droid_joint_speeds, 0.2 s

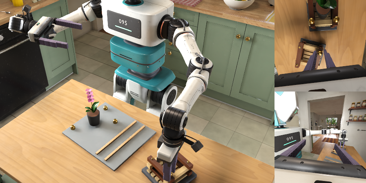R joints 63 37 -37 89 -36 82 -48, 412 -54 383, -37 93 -7, 93 35 -13, 128. L joints 88 49 -82 40 -96 93 89, 559 534 95, 0 0 -100, 99 15 0, 31. Torso joints 400. Base. Camera 1130 837 952, -62 -48 -61, -61 80 -1

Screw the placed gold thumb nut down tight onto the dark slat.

[0.00, 0.00, 0.00, 0.00, 0.00, 0.00, 0.00, 0.00, -0.02, -0.01, 0.06, 0.00, -0.04, 0.01, 2.24, 0.76, 0.000, 0.000, 0.000, 0.00]
